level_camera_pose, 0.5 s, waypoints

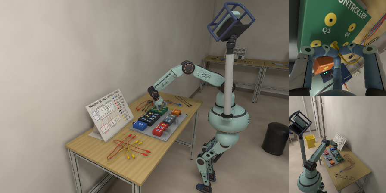R 157 769 1555, 36 81 46, 46 -58 67, 7, tips 0 -7 128, 12 6 132, -12 6 133. Base. Camera 1661, 0 39 92, 100 0 0
R539692639536581546546442567007t500500500i500500500m500500500 B500500500

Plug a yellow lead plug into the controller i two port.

R539693639536581546546441567021t500491502i505503500m495503500
